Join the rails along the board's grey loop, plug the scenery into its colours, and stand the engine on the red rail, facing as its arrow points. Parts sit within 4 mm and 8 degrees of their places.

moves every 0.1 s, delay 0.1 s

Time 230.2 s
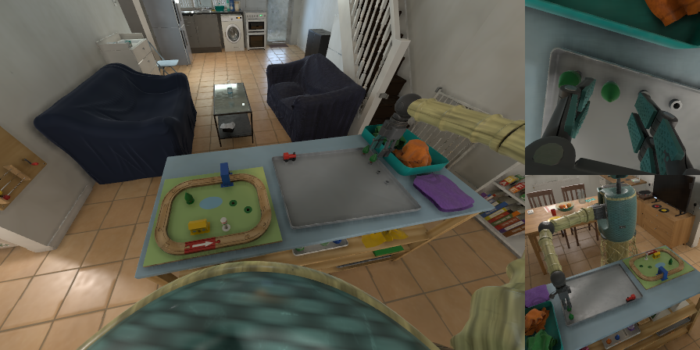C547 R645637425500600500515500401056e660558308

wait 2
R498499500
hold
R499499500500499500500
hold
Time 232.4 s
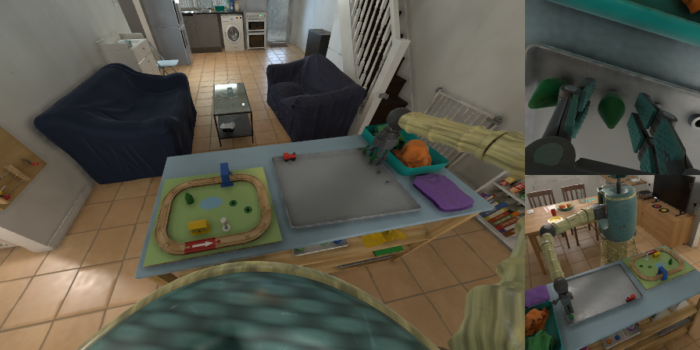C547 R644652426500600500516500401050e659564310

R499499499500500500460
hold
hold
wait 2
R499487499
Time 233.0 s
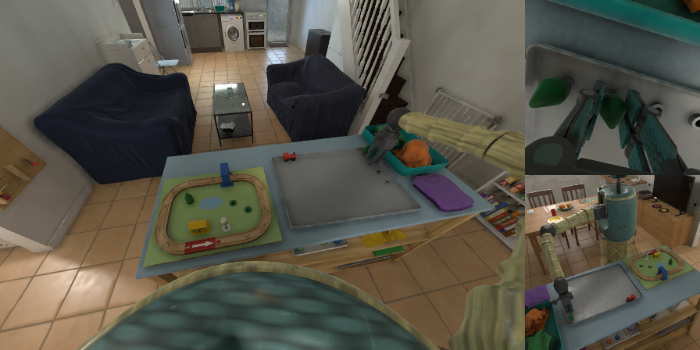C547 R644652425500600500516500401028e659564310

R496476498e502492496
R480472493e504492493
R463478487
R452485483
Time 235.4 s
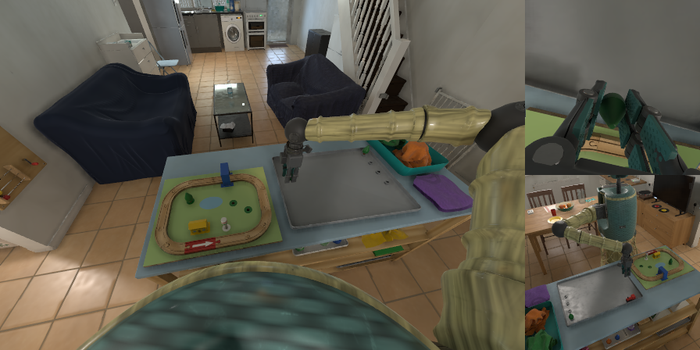C547 R525639382500600501515501401028e633549335

R447499480e463497524
R447499480e460499524
R447500481e458499523
R446500481e456498522
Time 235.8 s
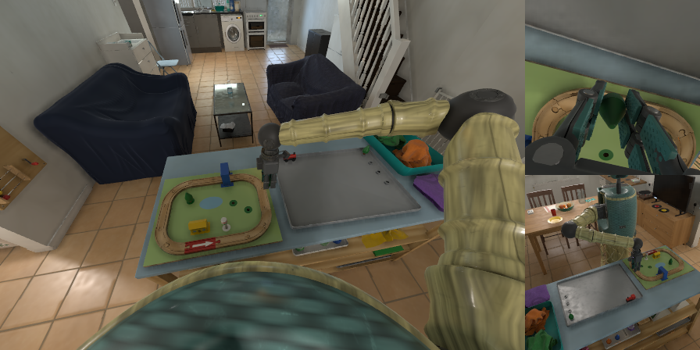C547 R502639373500600501515501401028e617547345

R447499480e455499520
R448501480500500501500e455500518
R451503482e456502516
R458506485e462504513
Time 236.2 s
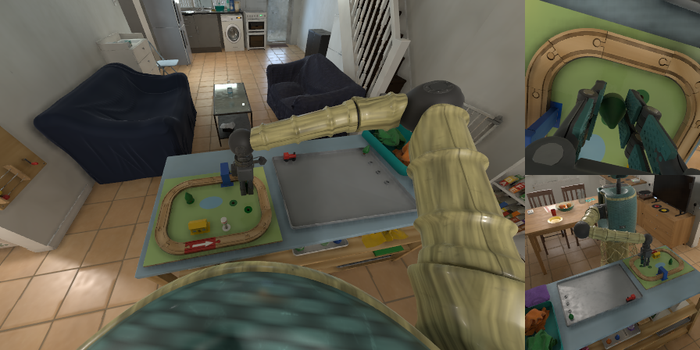C547 R482639366500600501515501401028e597546354

R467510488e469507510
R479512492
R489511496
R496507499
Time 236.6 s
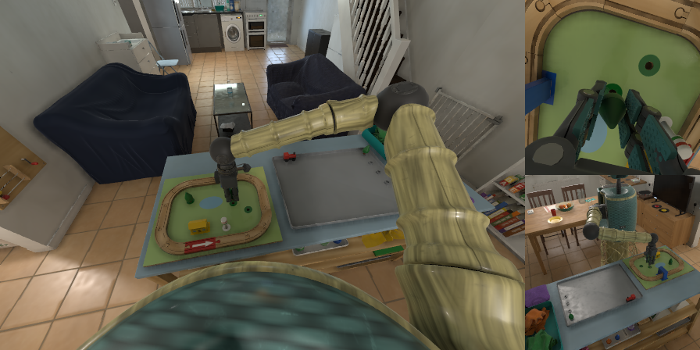C547 R467644361499600501515501401028e582549359

hold
hold
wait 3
R501500500
hold
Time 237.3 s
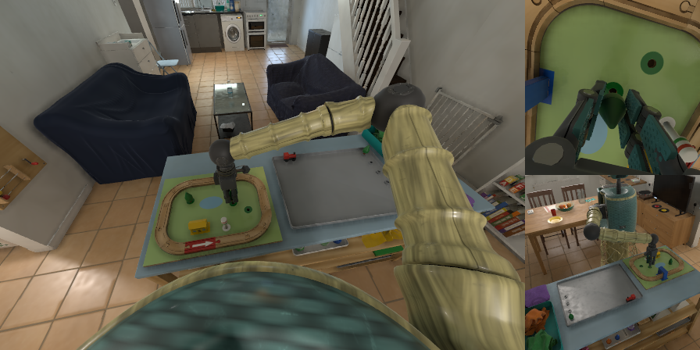C547 R466645361499600501515501401028e581550359

hold
hold
R500506500
R499512500
R499512500e499510502
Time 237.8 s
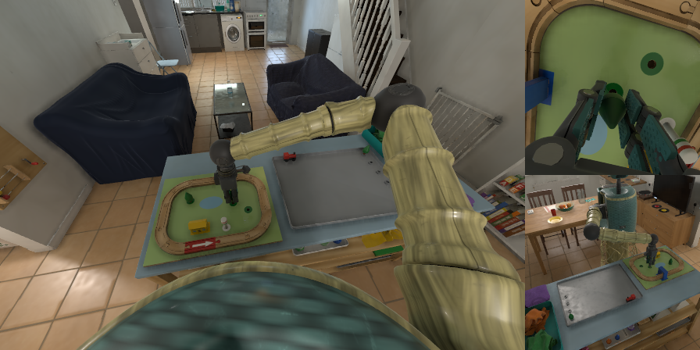C547 R467646361499600501515501401028e581550359

R500508500
R500508500
R500508499
R500506499
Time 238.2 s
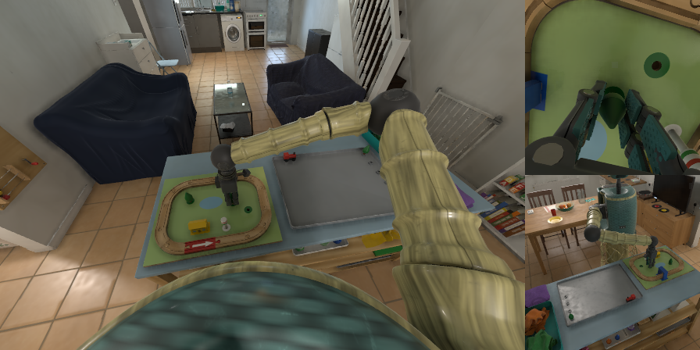C547 R466650361499600501515501401028e581553360

hold
R500501500
hold
R500501500499500500527
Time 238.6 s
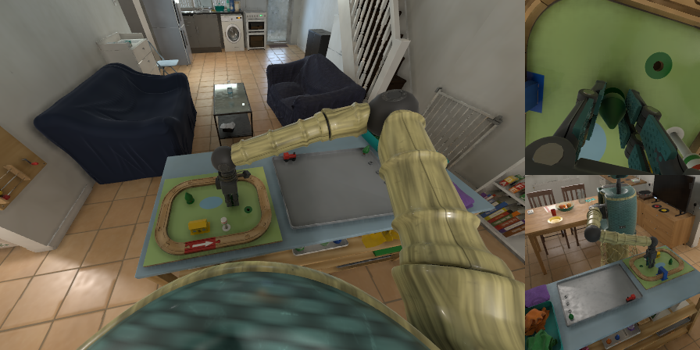C547 R467651361499600501515501401028e581553360

hold
hold
hold
hold
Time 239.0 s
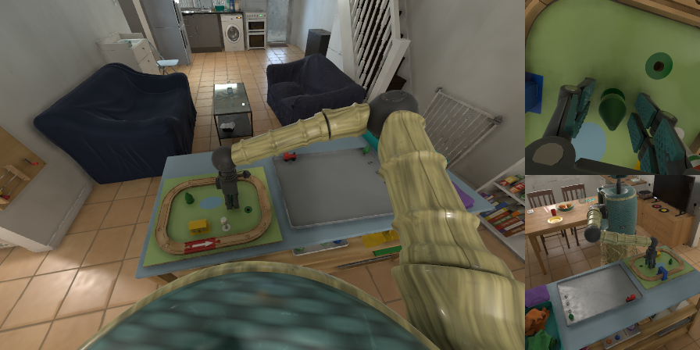C547 R467652361499600500515500401056e581554360

hold
hold
R500488500500500500485
R500475500e504486497
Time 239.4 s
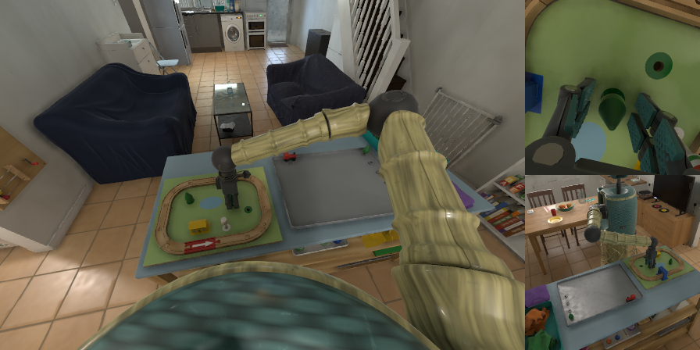C547 R467651361499600500515500401056e581554360

R500462500e505479495
R503457501e508478494
R518462509e521482491
R535475516e536487487
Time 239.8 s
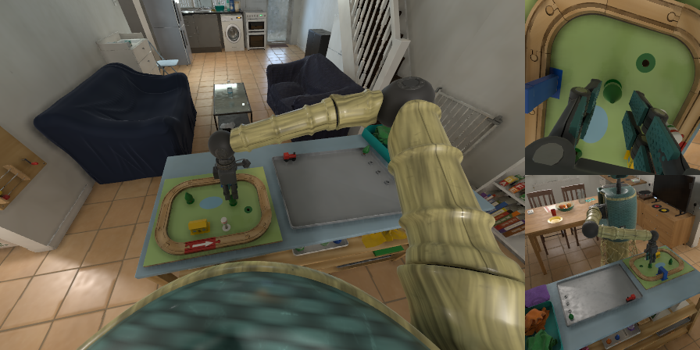C547 R468635361499600500515501401041e583546358

R547487521e544493484
R550494523e545499483
R549498524500500499500e544502483
R549500523e540504483
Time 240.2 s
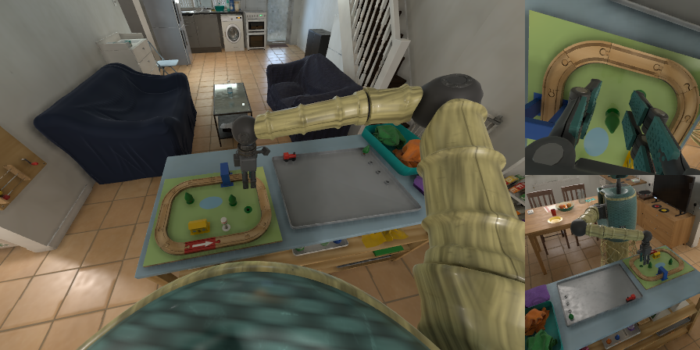C547 R485630369498600500515500401041e601542352

R549500523e538504482
R549500523e536504481
R549500523e535504480
R550500523e534504479
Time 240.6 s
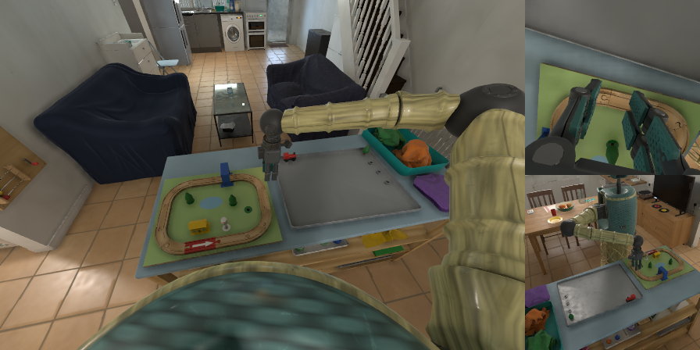C547 R508630380499600500515500401041e618544344

R550500524e532504479
R549500523e529505480
R548500523e526505481
R549500523e524504481
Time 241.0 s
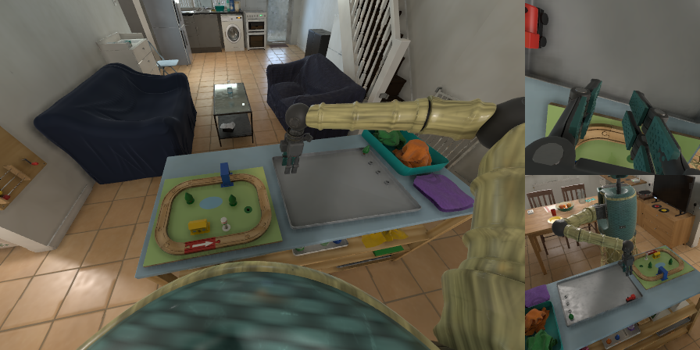C547 R530630390499600500515500401041e632547335

R549500523e523504481
R549500523e520506483
R549500523e518505484
R549500523e516504485
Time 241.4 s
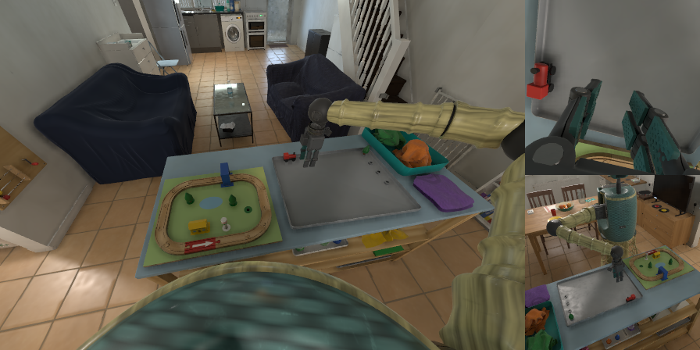C547 R551630400499600500515500401041e642549326

R549500523e514503486
R549500523e512505488
R548499523e510505490
R549499523e509505491
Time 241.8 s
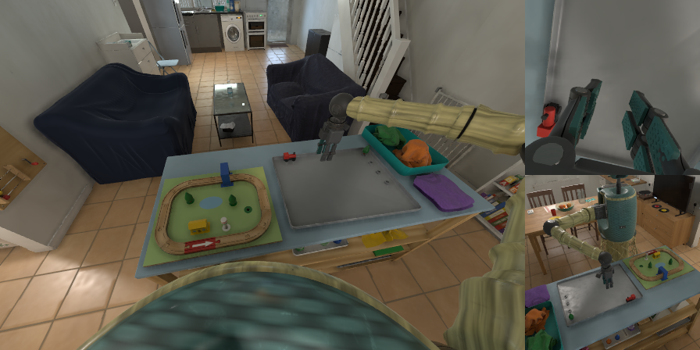C547 R573630410499600500515500401041e649551320

R548500522e507504493
R549500523e506504494
R549500523e504505497
R549500523e502504499
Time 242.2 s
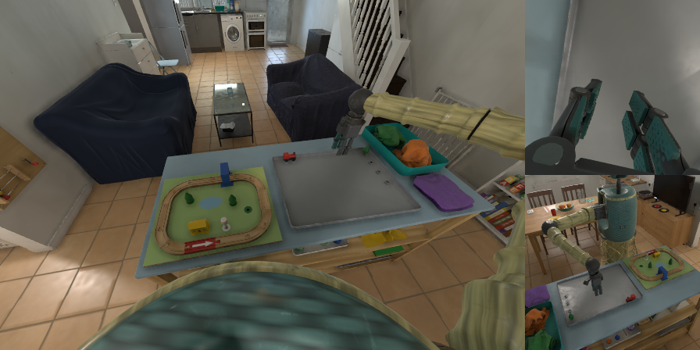C547 R591630419499600499515500401041e652553317

R548500523e500503501
R547500523e499505502
R548500523e497506505
R548500523500500498500e495506506
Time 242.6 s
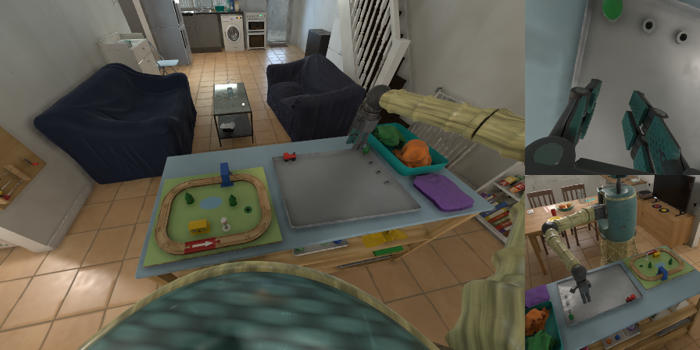C547 R615631430498600499515500401041e653555317

R546501522e493506509
R543504521e492507509
R536507518
R528509515
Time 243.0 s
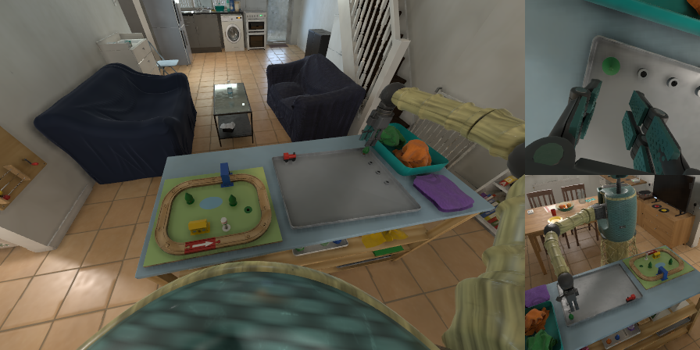C547 R635632439499600499515499401041e650558321

R516511509
R507511504
R502506502
hold
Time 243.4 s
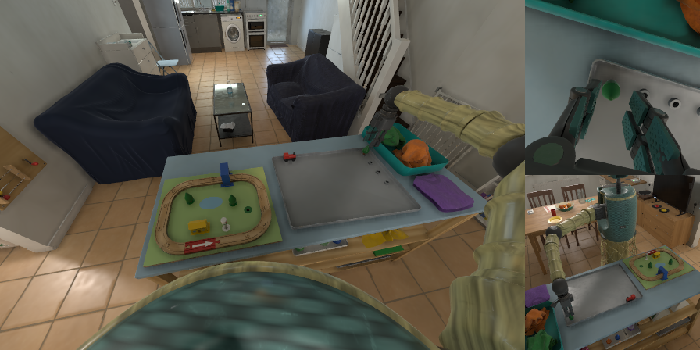C547 R642637443500600499515499401041e647561324

R498500500
hold
hold
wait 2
R499498499
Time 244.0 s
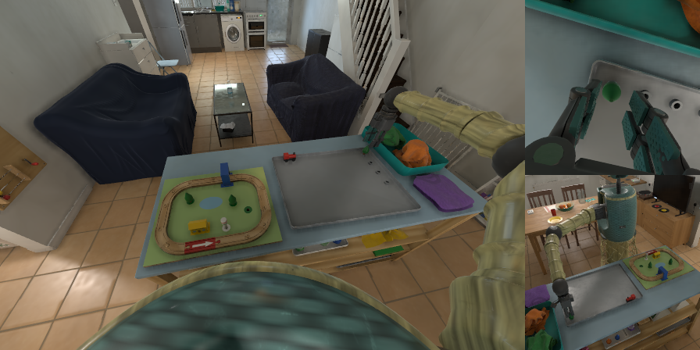C547 R642637443500600499515499401041e647561324

hold
hold
hold
R498509500501499500500
R498519501
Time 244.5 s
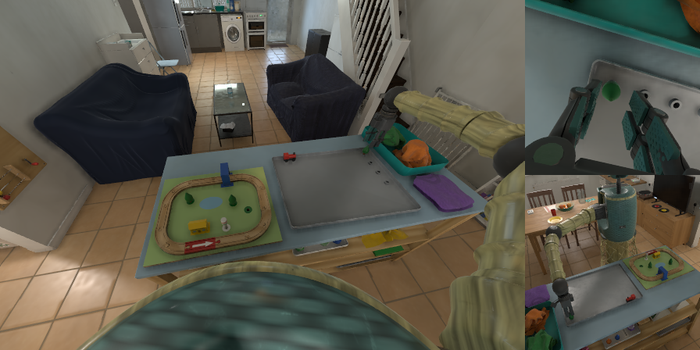C547 R642637443500600499515499401041e647561324

R499523500e500513501
R499521500
R500519500
R499518500
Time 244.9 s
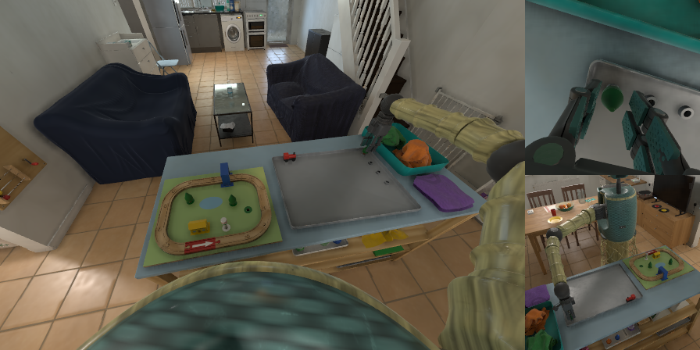C547 R642646443500600500516500401041e647565324

R499514500
R499508499
R500502499
hold
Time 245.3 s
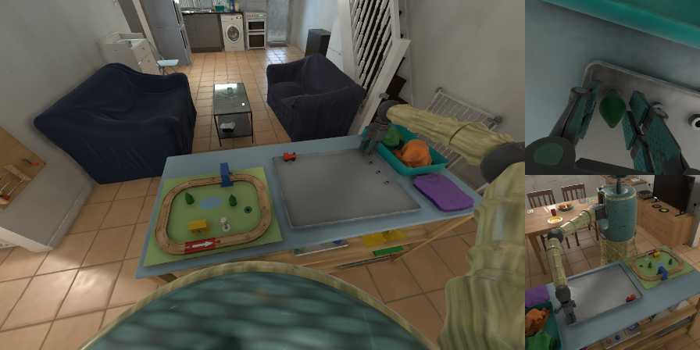C547 R642652443500600500516500401041e646568325

hold
hold
R499499500500500500460
hold
hold
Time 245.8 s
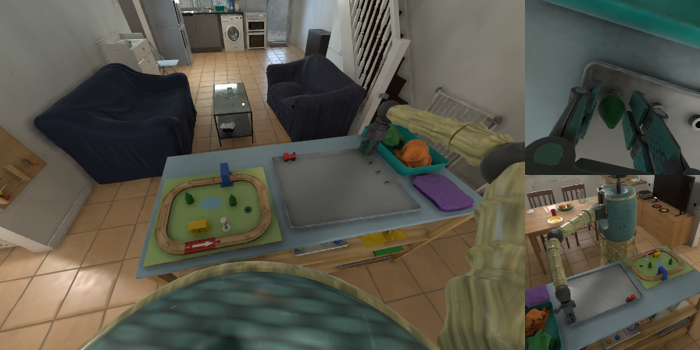C547 R642652443500600500516500401039e646568325

hold
hold
hold
R499488499
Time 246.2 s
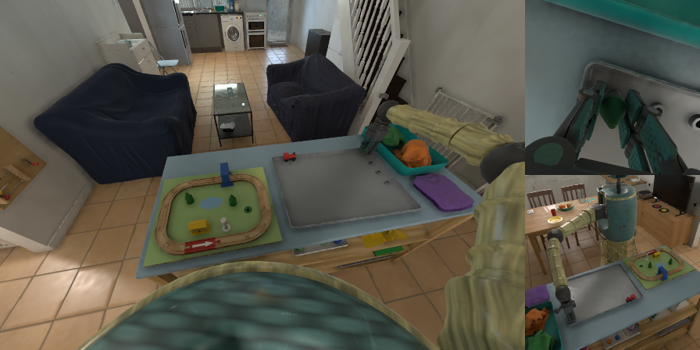C547 R642652443500600500516500401028e646568325

R497477498
R484472490e509488490
R468477482e513488484
R458485477e513489484
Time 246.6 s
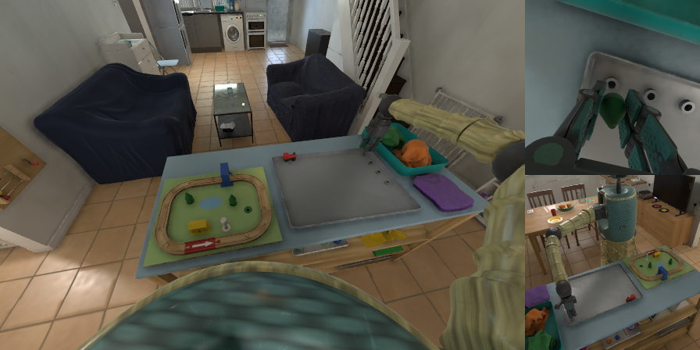C547 R637643440500600501516501401028e648564323

R453491474
R451496473
R451498472e507494491
R451499472e505498494
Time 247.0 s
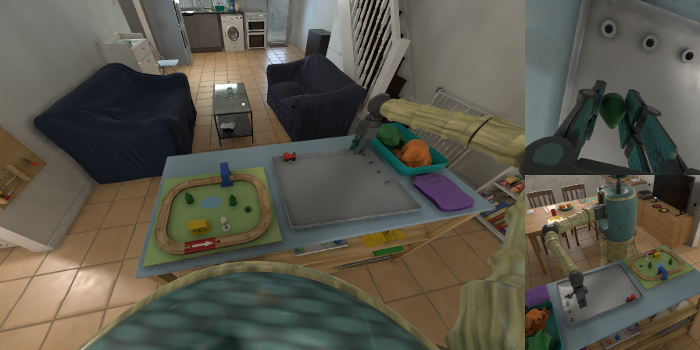C547 R618640429501600501516501401028e653559317

R452500472e503497496
R451500472e501496498
R450499472e500495499
R451499473e498497502
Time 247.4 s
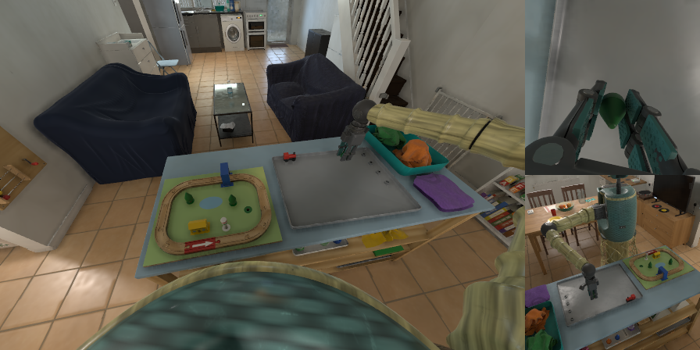C547 R597640417501600501516501401028e655557314

R451499473
R451499473
R451499472e493497508
R450500472
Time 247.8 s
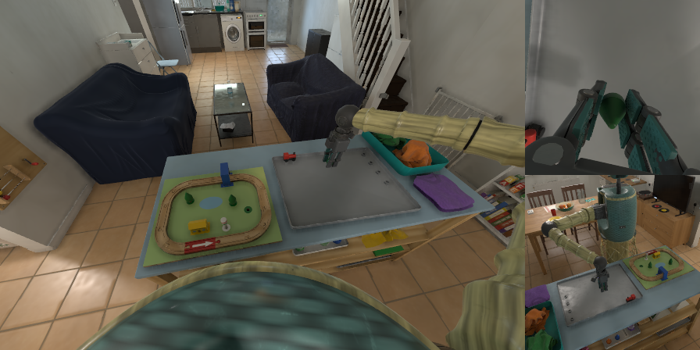C547 R576640405500600501516501401028e653555316

R451500472
R451499473500500501500e487495513
R451499473e487499514
R452499473e483498517
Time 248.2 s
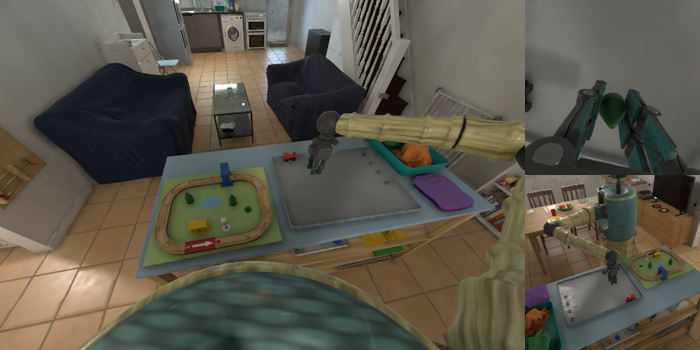C547 R556639394500600501516501401028e649553321

R452499473e483496517
R452500472e478497520
R452500472e476497521
R452500472e475495521
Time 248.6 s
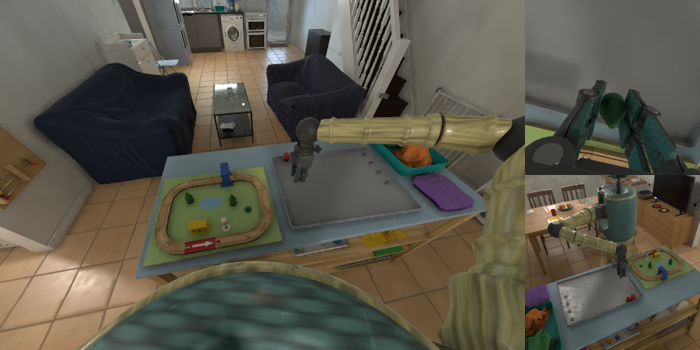C547 R535639382500600501516501401028e641552328

R452499473e472497522
R451499473e470497523
R452499473e467497523
R452499472e466496522
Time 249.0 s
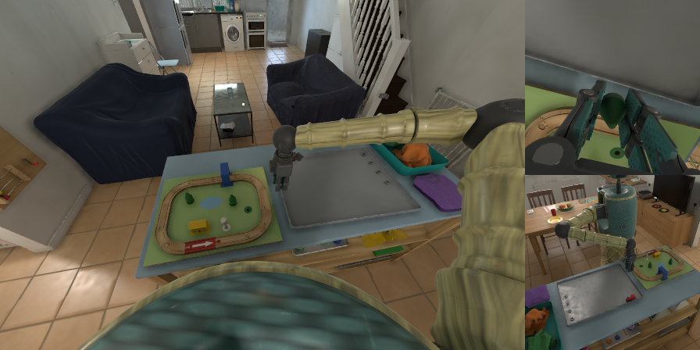C547 R514639370500600501516501401028e628550338

R452500473e464497522
R454502474e463499521
R456503475e462501520
R463507479e467505517
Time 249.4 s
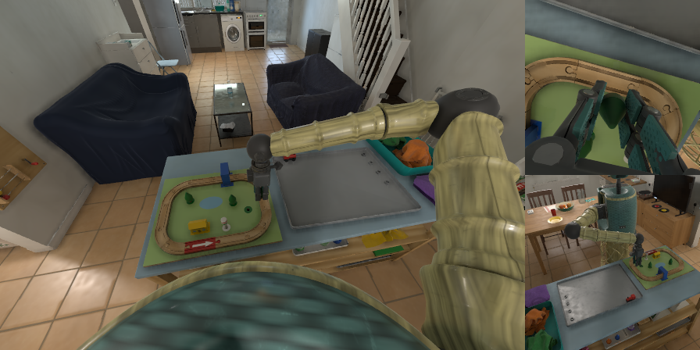C547 R494639358500600501516501401028e612548348

R472509484500500501500
R482512490
R491511494
R496507497
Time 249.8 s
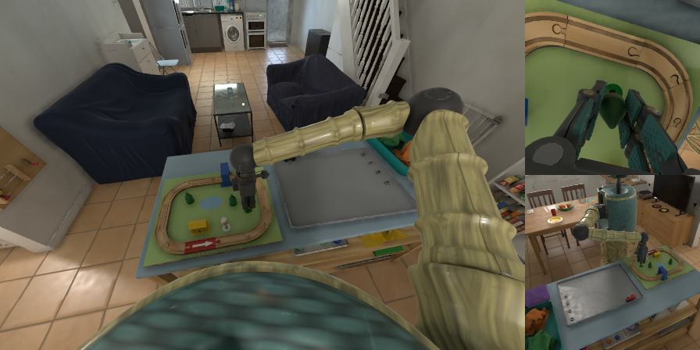C547 R484643353500600501516501401028e599550354

hold
hold
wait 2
R500500501
R501500501
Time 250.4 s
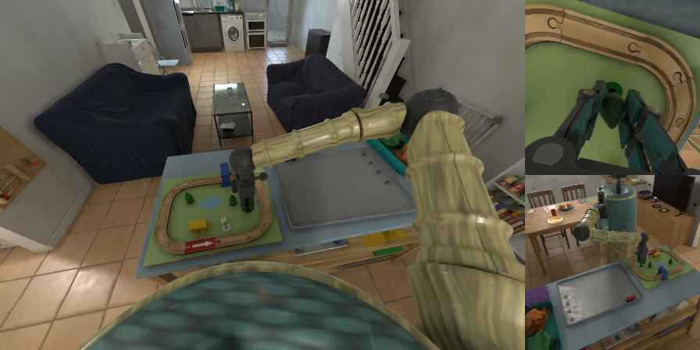C547 R483645352499600501516501401028e598551354

hold
hold
hold
R499506500
R499512500e498508502
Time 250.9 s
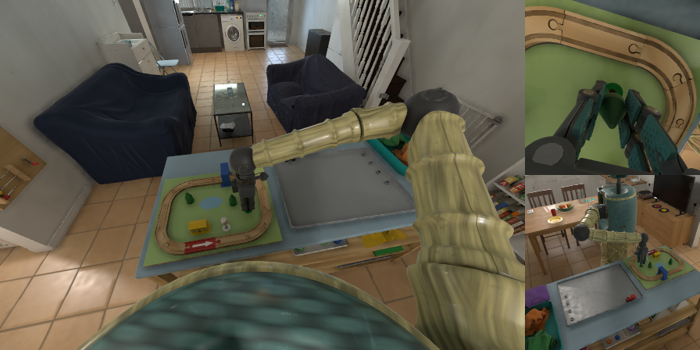C547 R483645352499600501516501401028e599551354

R499512500e498510502
R500509501
R500508500
R500508499
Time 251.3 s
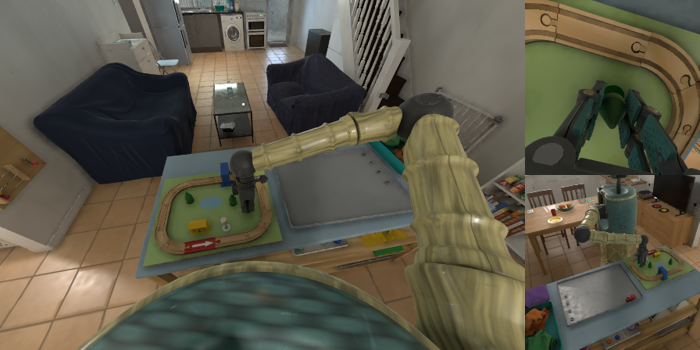C547 R483649352499600501516501401028e598554355

R500505500
R500502500
hold
hold
R500501500499500500512
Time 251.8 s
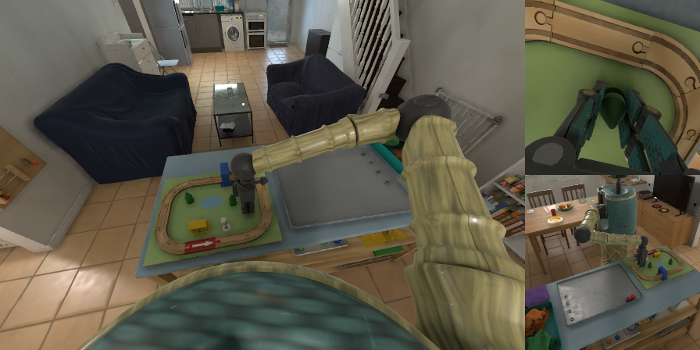C547 R483651352499600501516501401028e597555355

hold
hold
hold
hold
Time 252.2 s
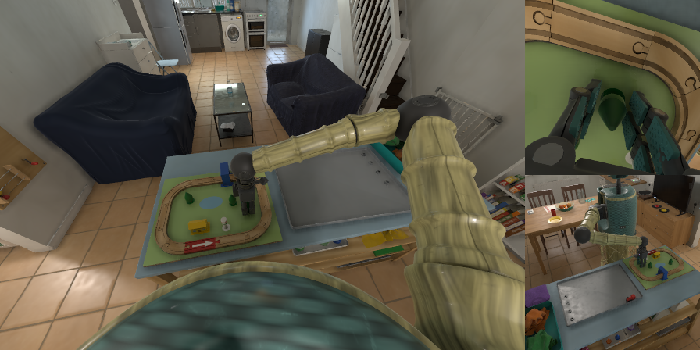C547 R483652352499600500516500401041e598555355

hold
hold
hold
hold
hold
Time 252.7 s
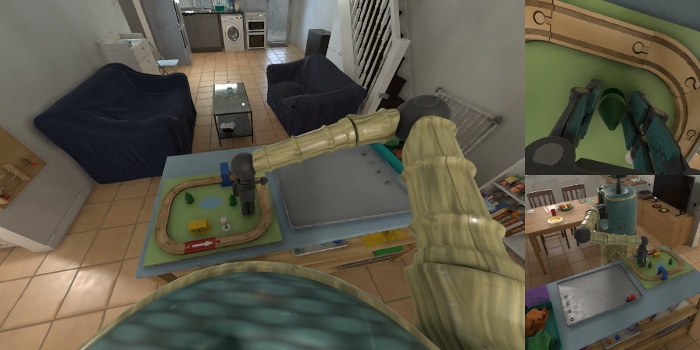C547 R483652352499600500516500401041e598555355

R500488500500500500515e500495499
R500474500e502487497
R500460501e505477494
R503456504e506476492
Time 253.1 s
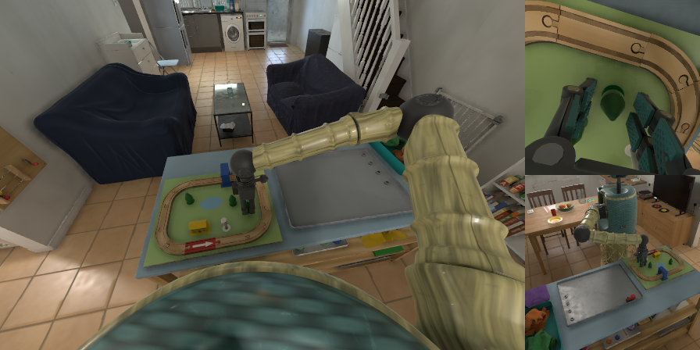C547 R483647352499600500516501401056e598553355

R512463520e514482490
R522478537e521493489
R528491547e524500489
R529498549500500499500e521504491
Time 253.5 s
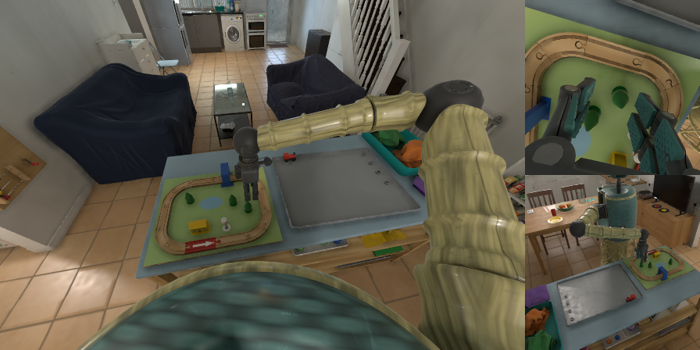C547 R487633358499600501516501401056e605545351

R529502549e517506493
R529504549e515507494
R529504549e513507495
R529503549e511509496
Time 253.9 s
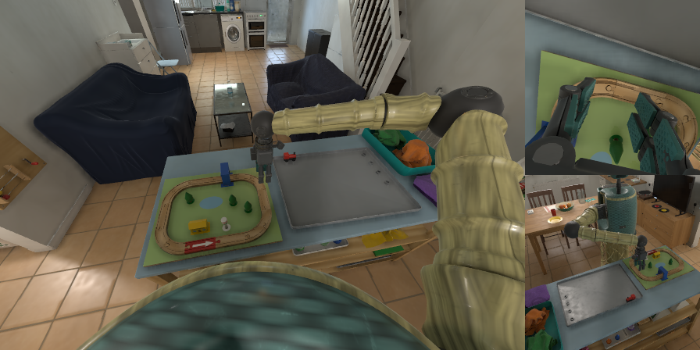C547 R501632382500600500516500401056e613547347

R528503549e508507497
R528503548e504507499
R529503549501499500500e502506500
R529504549e499507502
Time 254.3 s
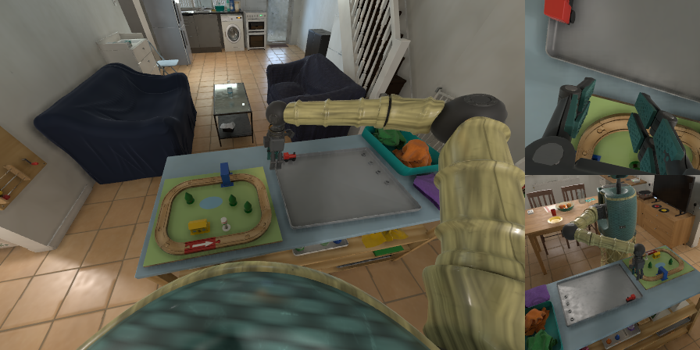C547 R513633402500600499516499401056e616551346

R527506547e498510503
R525508544e496511504
R522510538e494510505
R517513529500500499500e493509505
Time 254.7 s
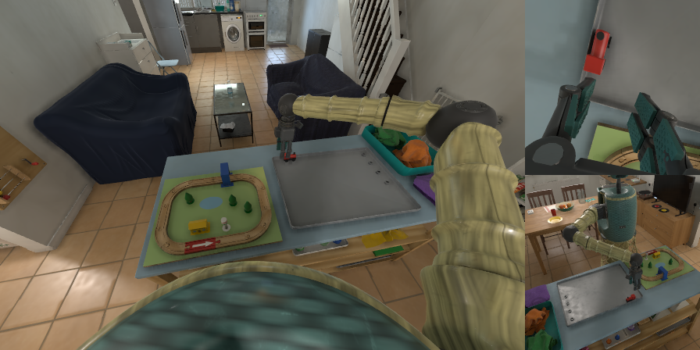C547 R525636423499600499517499401056e616555347

R509514517e494507504
R503513509e497507502
R501508503
R500503500501500500500
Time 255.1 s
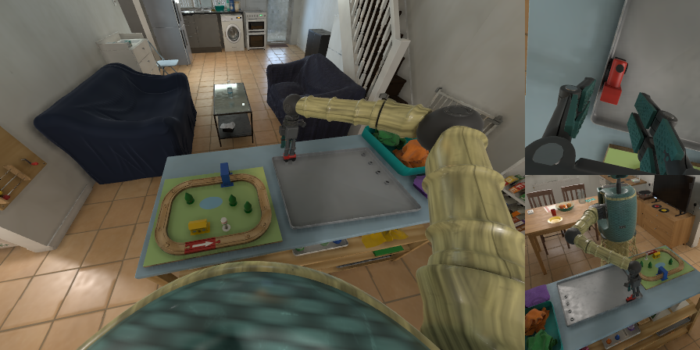C547 R530641432500600499517499402056e613559349

hold
hold
hold
hold
